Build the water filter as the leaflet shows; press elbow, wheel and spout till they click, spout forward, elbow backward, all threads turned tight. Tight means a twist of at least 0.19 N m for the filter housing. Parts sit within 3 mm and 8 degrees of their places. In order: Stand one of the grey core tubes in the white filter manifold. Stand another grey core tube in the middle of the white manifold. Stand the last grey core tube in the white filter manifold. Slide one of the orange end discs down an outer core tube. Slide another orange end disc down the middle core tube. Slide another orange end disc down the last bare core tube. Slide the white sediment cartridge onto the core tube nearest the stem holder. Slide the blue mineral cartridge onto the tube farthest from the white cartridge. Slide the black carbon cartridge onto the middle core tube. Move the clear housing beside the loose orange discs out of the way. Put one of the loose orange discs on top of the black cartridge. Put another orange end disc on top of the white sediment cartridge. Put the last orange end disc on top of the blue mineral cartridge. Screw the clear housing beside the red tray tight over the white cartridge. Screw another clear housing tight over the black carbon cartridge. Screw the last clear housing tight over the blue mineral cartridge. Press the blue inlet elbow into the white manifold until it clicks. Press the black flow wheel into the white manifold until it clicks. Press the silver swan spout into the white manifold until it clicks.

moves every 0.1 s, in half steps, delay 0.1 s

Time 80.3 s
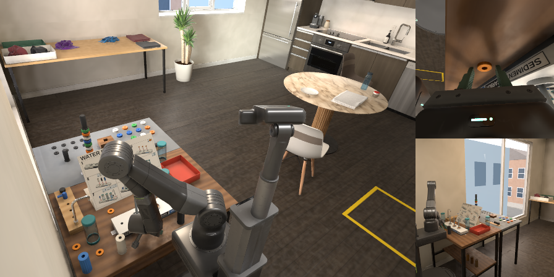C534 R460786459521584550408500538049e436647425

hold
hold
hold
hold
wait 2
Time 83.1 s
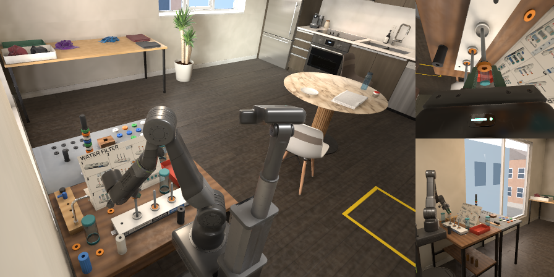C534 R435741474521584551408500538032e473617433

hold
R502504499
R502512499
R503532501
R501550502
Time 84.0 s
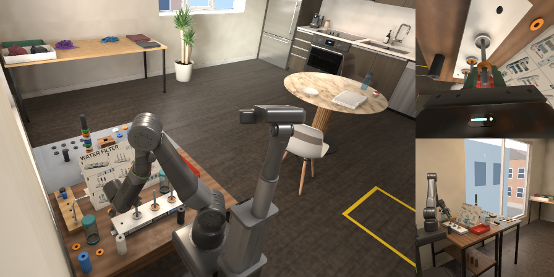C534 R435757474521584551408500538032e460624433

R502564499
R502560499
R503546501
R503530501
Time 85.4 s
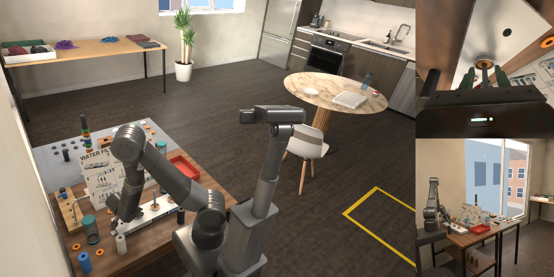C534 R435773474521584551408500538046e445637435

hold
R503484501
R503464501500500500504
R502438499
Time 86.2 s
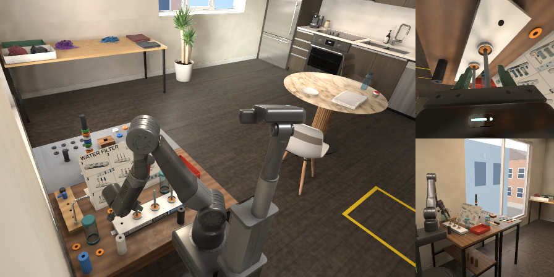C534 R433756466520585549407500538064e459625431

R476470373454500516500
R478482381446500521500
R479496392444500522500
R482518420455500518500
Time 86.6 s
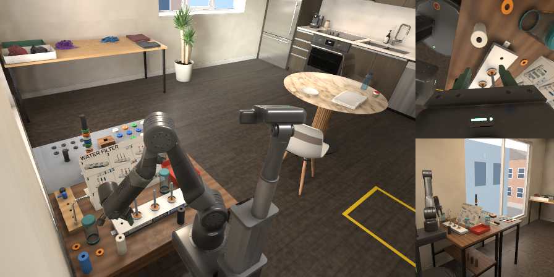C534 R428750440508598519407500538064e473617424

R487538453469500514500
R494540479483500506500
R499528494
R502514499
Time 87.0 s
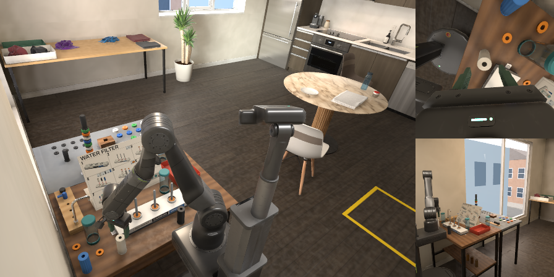C534 R425757431500600500407500538064e472618424

R503506501
hold
R501500502
hold
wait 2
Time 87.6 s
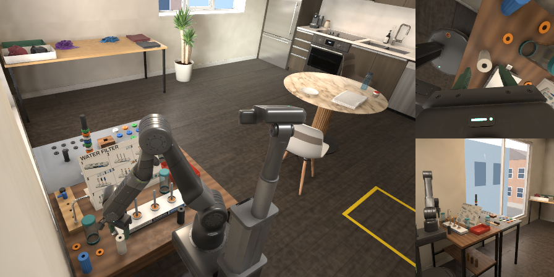C534 R426758431500600500407500538064e470619423

R502514499
R501528497500500500493
R501544497
R500550500500500500491
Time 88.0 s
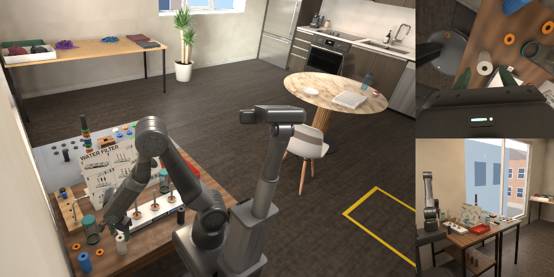C534 R425763430500600500407500538064e467620423

R503542501
R503528501
R503512501
hold
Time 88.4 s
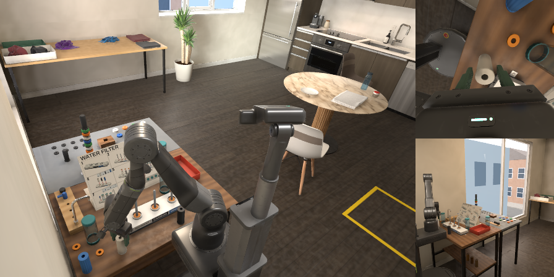C534 R426771430500600500407500538055e459626421

hold
R501500502500500500472
hold
hold
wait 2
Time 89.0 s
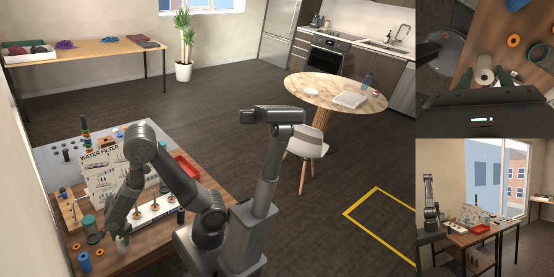C534 R425771430500600500407500538047e458626421

hold
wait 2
R502484499
R503464501
R505432513
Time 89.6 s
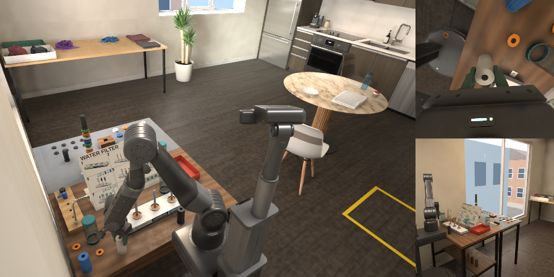C534 R425770430500600500407500538039e459626421

R507408528
R510394546
R513394565
R517400581
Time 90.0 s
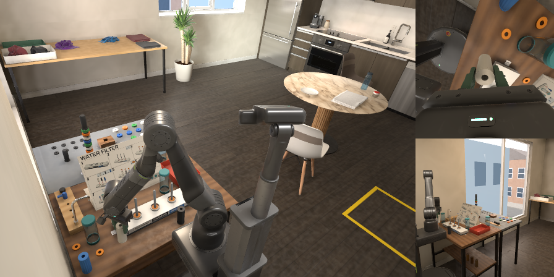C534 R427752436500600500407500537039e476615427

R519408591
R521412595
R520416593
R518430588
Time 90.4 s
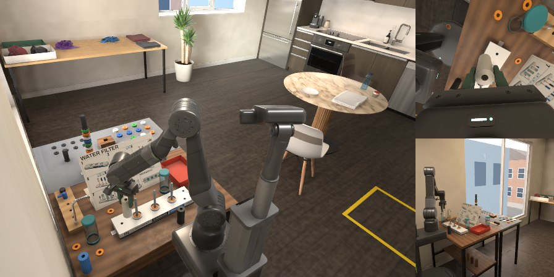C534 R430731454500600500407500538039e494608436

R515450578
R512486559
R508514538
R505526520
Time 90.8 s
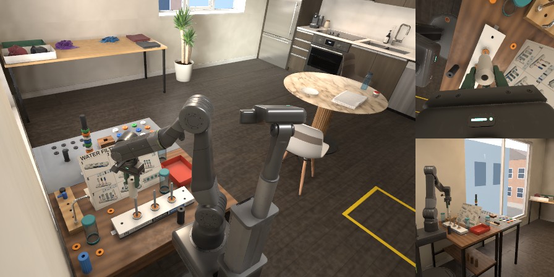C534 R434721470500600500407500538039e501607439

R502524508
R501514502
R500506500
hold
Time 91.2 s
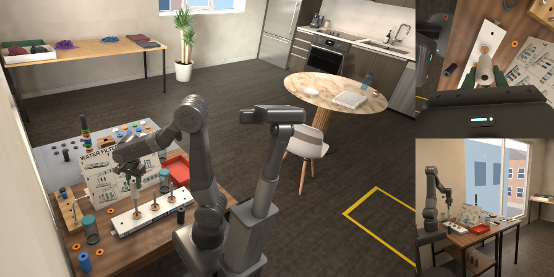C534 R434726473500600500407500538039e497608441

R502500499
hold
hold
R502506499
R504516498
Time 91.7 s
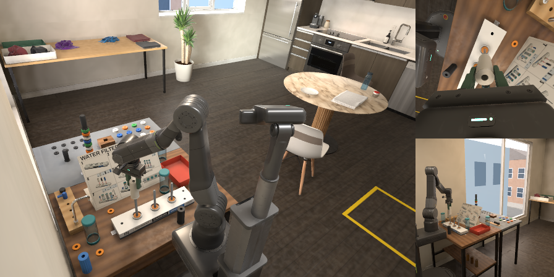C534 R434726473500600500407500538039e497608441

R502538499
R502558499
R500570500
R503572501
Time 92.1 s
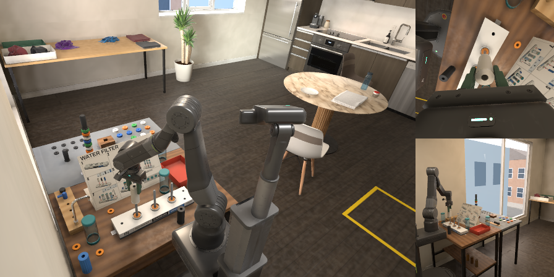C534 R434736473500600500407500538039e491609442

R501574502
R502572499
R502562499
R503550501
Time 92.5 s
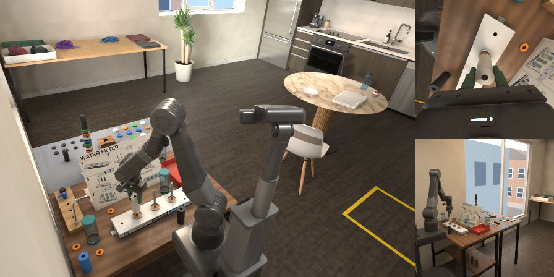C534 R434752473501600500407500538039e477615445

R503534501
R502520499
R502508499
hold
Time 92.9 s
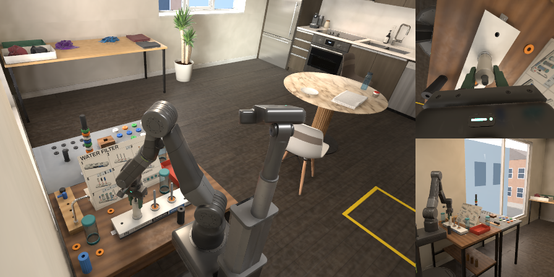C534 R434759473500600500407500538039e470619447

hold
R503498501500500500515
hold
hold
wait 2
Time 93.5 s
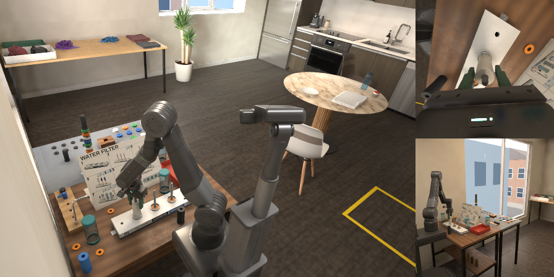C534 R434759473500600500407500538054e470619447

hold
R502496499
R502480499
R502464499
R502450499
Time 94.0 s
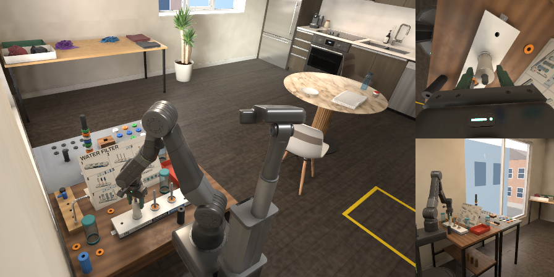C534 R434757473500600500407500538054e471618447

R495448491498500501503
R466460441495500503500
R432476384489500505505
R416488357485500505500
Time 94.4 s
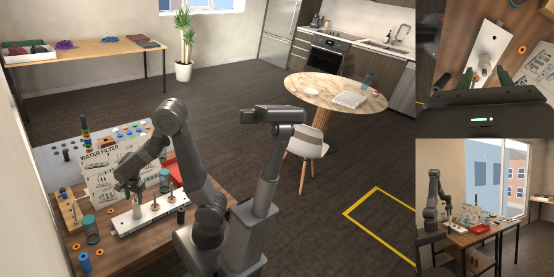C534 R431747468499600499407500538057e479614443

R416496352483500506500
R414500353483500506500
R417506354483500506504
R421514363483500506500
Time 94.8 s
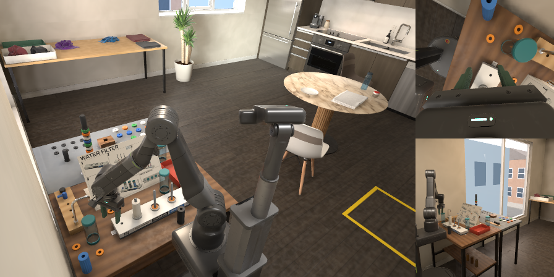C534 R412746437495599488407500538059e473616431

R429522377483500506500
R445534405488502506500
R461546432491502505500
R479542463
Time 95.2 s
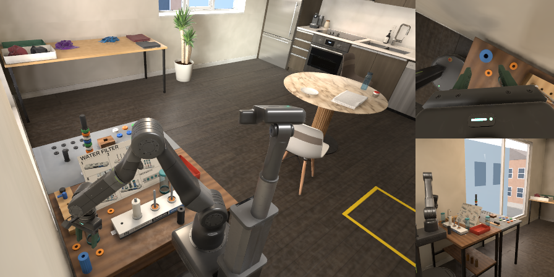C534 R397751411491597479407500538063e463623421

R493532490496500502500
R500516500
hold
R501502502
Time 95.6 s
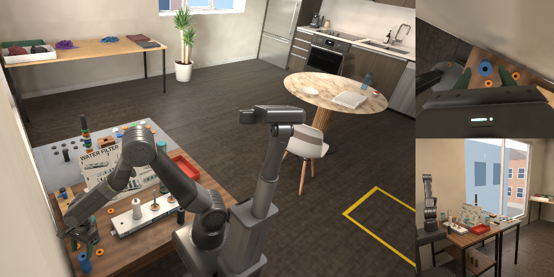C534 R394758406490597476408500538063e457627418

hold
hold
hold
R502512499
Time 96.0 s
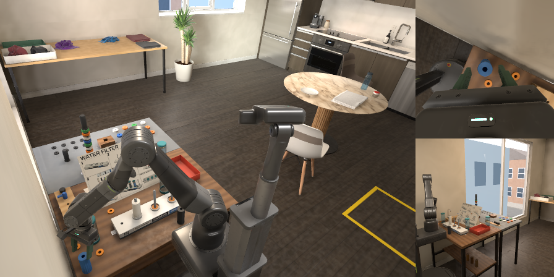C534 R394758406490597476408500538063e457628419

R499528498500500500495
R499544498
R500550500500500500492
R503540501
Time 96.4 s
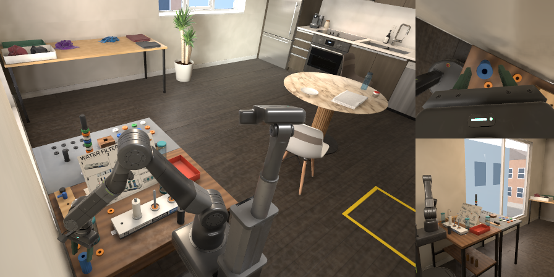C534 R394764406490597476408500538063e453631417

R503526501
R503512501
hold
hold
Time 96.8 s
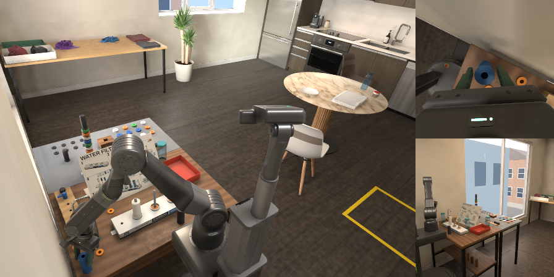C534 R394771406490597476408500538055e449635416

R501498502500500500472
hold
hold
hold
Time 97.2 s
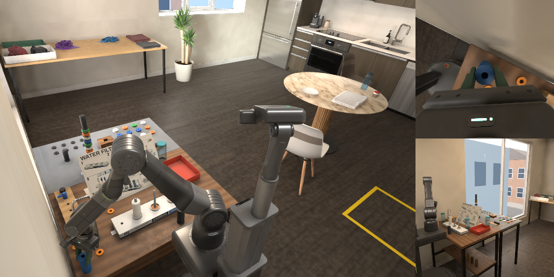C534 R394771406490597476408500538039e449635417

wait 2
R502482499
R504460503
R514426515
R528402533
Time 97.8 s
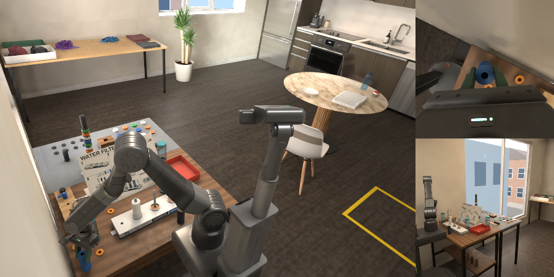C534 R394765406490597476408500538039e452632417

R548396554
R563408576
R575424590
R581438598
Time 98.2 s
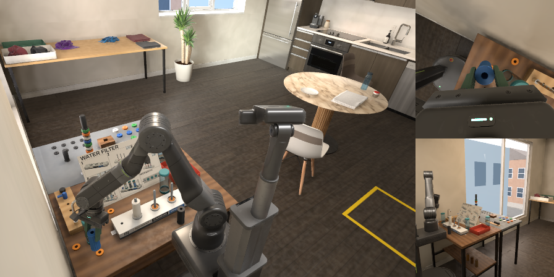C534 R405744419490597476408500538039e469619426

R585452601
R586460604
R587464606
R589464605
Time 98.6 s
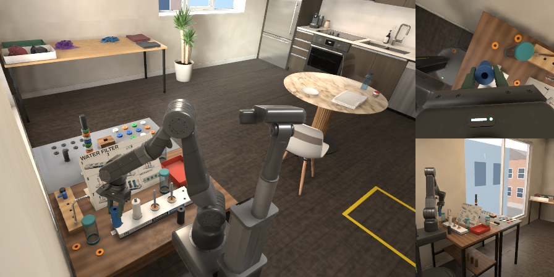C534 R423734441490596476408500538039e488610435

R589466605
R589466605
R587466606
R587466606
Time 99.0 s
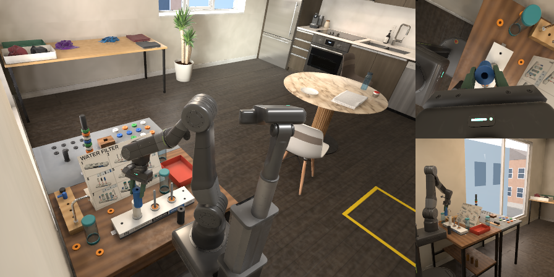C534 R442726463490596476408500538039e503606440

R588468608
R588470608
R586478604
R582488600
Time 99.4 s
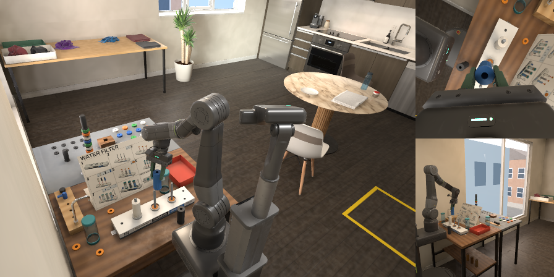C534 R461720486489596476408500538039e512605442

R568508580
R548526559
R524532530
R508528512
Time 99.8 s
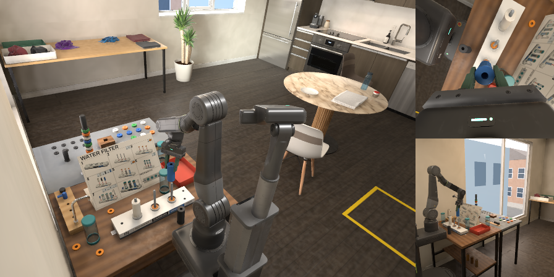C534 R473722501490597476408500538039e510606449

R503516501
R500506500
hold
R499500498
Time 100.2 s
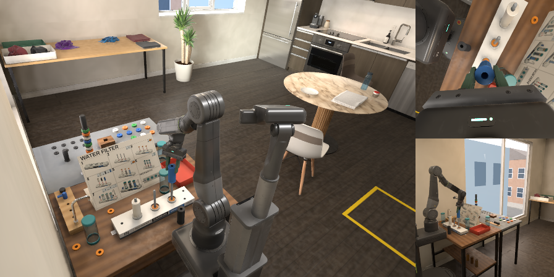C534 R474725502490597476408500538039e508607452

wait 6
R501500497
hold
hold
R500498500
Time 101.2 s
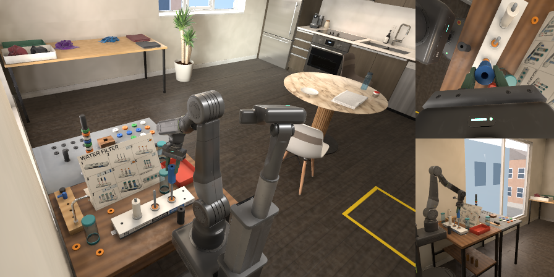C534 R474726501490597476408500538039e508607452

hold
R500506500
R500516500
R500538500
R500558500
R502570499
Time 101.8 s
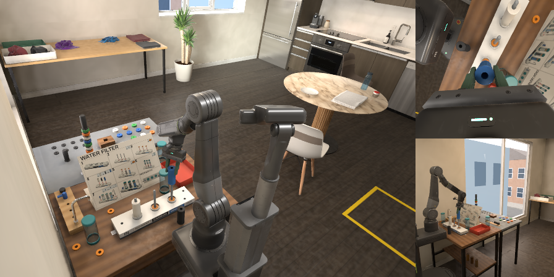C534 R473730502490597476408500538039e506608455

R502572499
R502574499
R501572497
R499562498
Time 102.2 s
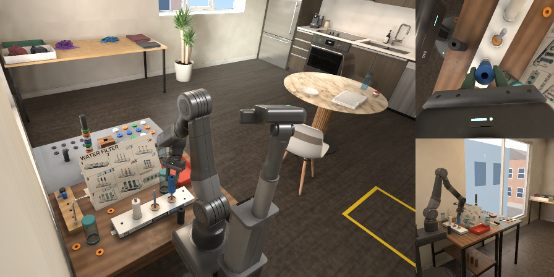C534 R473746502490597476408500538039e497612466

R502550499
R502534499
R502518499
R501506497
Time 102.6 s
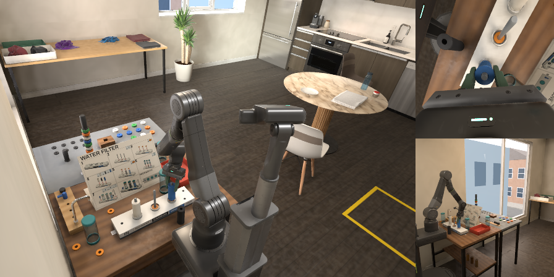C534 R473757502490597476408500538039e491618475

R501502497
hold
hold
R500498500500500500515
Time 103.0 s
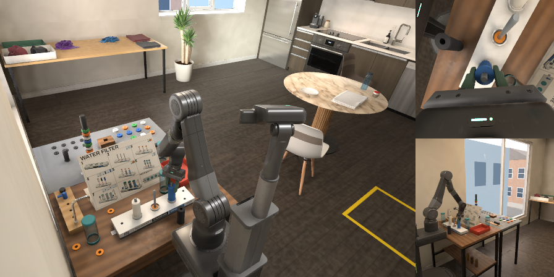C534 R473759501490597476408500538039e490618476

hold
hold
hold
hold
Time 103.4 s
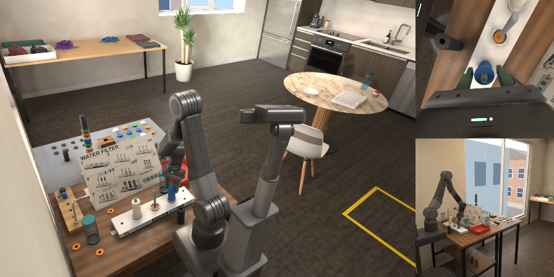C534 R473759502490597476408500538054e490618476

hold
R502498499
R502486499
R501468497
R501440497
R505420493501496502504
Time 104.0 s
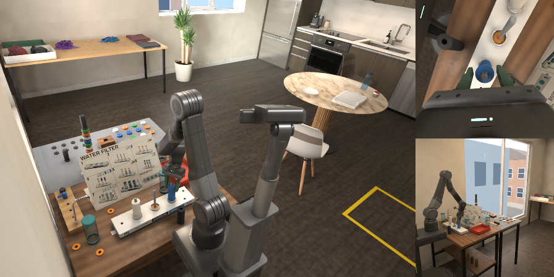C534 R473755502490597476408500538054e492616474

R522426464500480500500
R539446431500464500507
R550474412500454500500
R552502408500450500510
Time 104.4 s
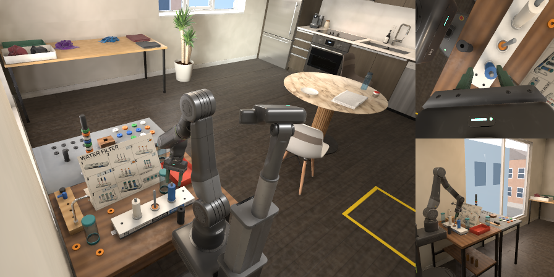C534 R478741494493597475403500525054e503609458

R550536417499454498500
R542558432497462499500
R525568456498476501500
R511564481500488500500
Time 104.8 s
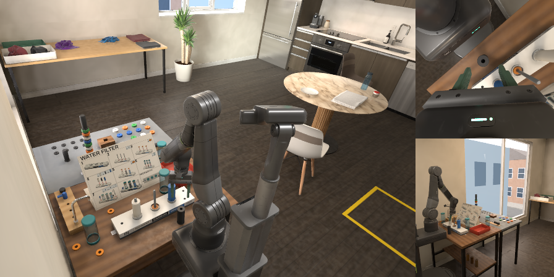C534 R488747477502597474400500492064e504608453

R504548494
R502528499
R502512499
R500504500
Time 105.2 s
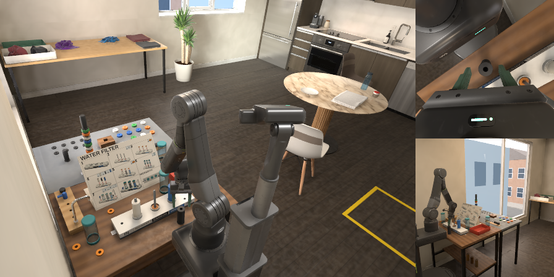C534 R489757474504597474401500486064e493612462

hold
R500500500
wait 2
R501514497
R499530498500500500494
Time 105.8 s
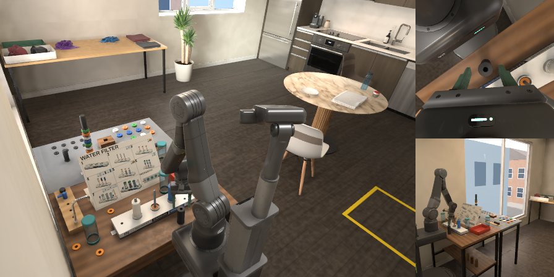C534 R489758474504597474401500487064e492613463

R499544498
R499550498500500500491
R500542500
R500528500
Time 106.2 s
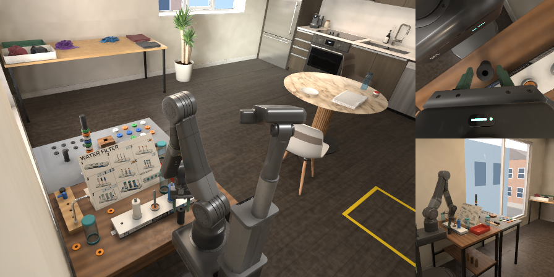C534 R489767474504597474401500486055e483619471

R502514499
hold
hold
R502498499500500500472
